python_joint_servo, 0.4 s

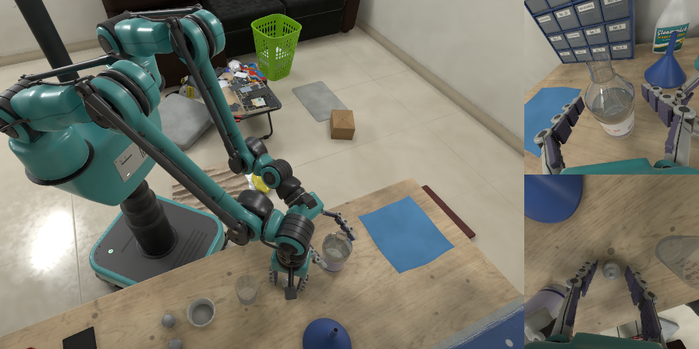R joints 2 67 135 0 89 -97, 693 -204 843, 1 0 -100, -100 -9 -1, 55. L joints -18 71 154 21 24 157, 793 -103 907, 82 -42 -39, -45 -89 0, 104. Torso joints 244. Camera 746 -529 1679, -23 59 -77, 93 36 0
right.servo_j([0.037, 1.164, 2.349, -0.001, 1.561, -1.699])
right.gripper.move(0.055)
left.servo_j([-0.308, 1.247, 2.695, 0.362, 0.423, 2.746])
left.gripper.move(0.104)
torso.move(0.244)

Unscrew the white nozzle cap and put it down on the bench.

right.servo_j([0.035, 0.904, 2.444, -0.007, 1.333, -1.695])
left.servo_j([-0.294, 1.027, 2.720, 0.292, 0.566, 2.798])
left.gripper.move(0.103)
